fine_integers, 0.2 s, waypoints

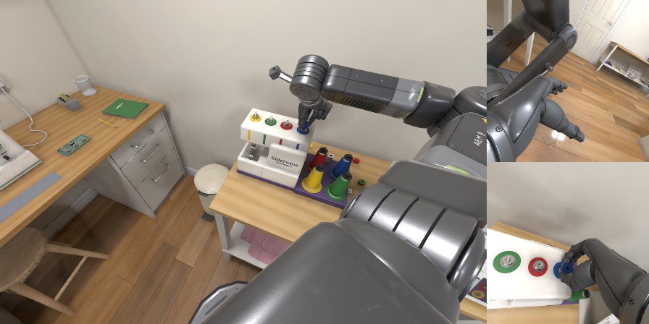R 337 -516 1024, 1 0 -100, 18 -98 0, 18, tips 16 31 124, 24 63 125, 6 64 125, -10 43 56, -22 41 51. L -82 334 540, -77 44 -47, 51 86 -3, 96, tips 15 12 123, 21 -106 124, 4 -106 125, -13 -107 122, -28 -104 102. Base. Head -37 49. Camera 59 -49 1419, 51 -40 -76, -61 -80 1
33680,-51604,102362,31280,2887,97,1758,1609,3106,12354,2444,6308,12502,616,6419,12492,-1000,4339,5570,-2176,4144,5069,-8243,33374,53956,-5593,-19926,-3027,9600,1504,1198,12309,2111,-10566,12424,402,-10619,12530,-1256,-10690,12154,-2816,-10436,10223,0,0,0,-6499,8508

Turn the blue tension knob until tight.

33568,-51717,102395,31075,-4909,-1,233,1861,6123,11053,2093,4569,11823,560,4836,11798,-1013,4367,5551,-2103,4059,5146,-8255,33408,53942,-5598,-19930,-3020,9600,1502,1198,12309,2112,-10565,12424,402,-10619,12530,-1256,-10691,12154,-2816,-10436,10223,-8,9,-1,-6502,8508
